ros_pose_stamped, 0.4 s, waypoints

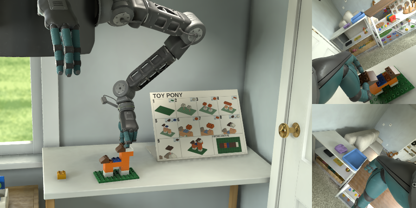R 632 -72 1355, 0 0 -100, 100 0 0, 96, tips 15 -12 123, 21 106 124, 4 106 125, -13 107 122. L -17 303 898, -2 -4 -100, -100 8 1, 18, tips 18 -23 107, 18 -68 108, 6 -45 63, -10 -42 56. Base. Camera 1579 -300 1535, -88 40 -26, 41 91 3
right_pose: {position: {x: 0.6319, y: -0.0724, z: 1.3547}, orientation: {x: -0.707, y: -0.707, z: 0.000, w: 0.000}}
right_gripper: {position: 0.0960}
right_thumb: {thumb_x: 0.0149, thumb_y: -0.0120, thumb_z: 0.1231}
right_index: {index_x: 0.0211, index_y: 0.1056, index_z: 0.1242}
right_middle: {middle_x: 0.0039, middle_y: 0.1063, middle_z: 0.1253}
right_ring: {ring_x: -0.0125, ring_y: 0.1067, ring_z: 0.1216}
left_pose: {position: {x: -0.0173, y: 0.3035, z: 0.8980}, orientation: {x: 0.680, y: -0.733, z: 0.010, w: 0.021}}
left_gripper: {position: 0.0180}
left_thumb: {thumb_x: 0.0176, thumb_y: -0.0233, thumb_z: 0.1072}
left_index: {index_x: 0.0180, index_y: -0.0681, index_z: 0.1079}
left_middle: {middle_x: 0.0062, middle_y: -0.0446, middle_z: 0.0628}
left_ring: {ring_x: -0.0098, ring_y: -0.0423, ring_z: 0.0562}
base: {forward: 0.0000, left: 0.0000, turn_left: 0.000}

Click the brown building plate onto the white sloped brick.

right_pose: {position: {x: 0.6319, y: -0.0721, z: 1.3551}, orientation: {x: -0.707, y: -0.707, z: 0.000, w: 0.000}}
left_pose: {position: {x: -0.0252, y: 0.3044, z: 0.9390}, orientation: {x: 0.680, y: -0.733, z: 0.010, w: 0.022}}
left_gripper: {position: 0.0277}
left_thumb: {thumb_x: 0.0163, thumb_y: -0.0176, thumb_z: 0.1062}
left_index: {index_x: 0.0170, index_y: -0.0764, index_z: 0.1079}
left_middle: {middle_x: 0.0062, middle_y: -0.0440, middle_z: 0.0707}
left_ring: {ring_x: -0.0098, ring_y: -0.0402, ring_z: 0.0636}
base: {forward: -0.0004, left: 0.0000, turn_left: 0.000}
